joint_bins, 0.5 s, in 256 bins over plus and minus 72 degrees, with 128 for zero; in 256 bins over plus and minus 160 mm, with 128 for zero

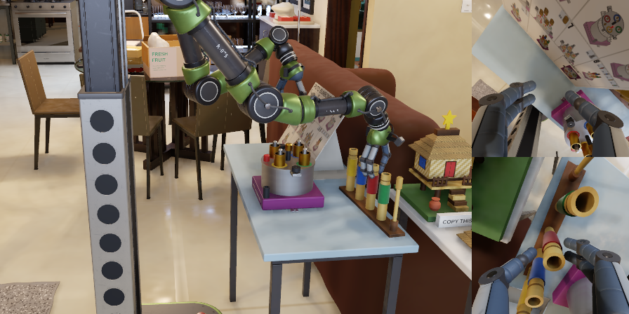R joints -14 31 61 15 -58 154, 683 -48 896, -4 -3 -100, -81 -59 6, 41, tips 0 -30 145, 12 29 147, -12 29 147. L joints 27 8 114 39 -104 123, 490 359 1010, 0 1 -100, 70 -72 -1, 45, tips 0 32 146, 12 -30 147, -12 -31 147. Torso joints 709. Base. Camera 103 -1559 1501, 9 94 -34, 100 -9 1

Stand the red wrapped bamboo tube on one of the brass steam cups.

128 128 125 129 131 127 24 128 135 128 128 120 128 128 120 128 128 128 128 128 128 128 92 128 128 128 128 128 128 128 128 128 128 128 128 128
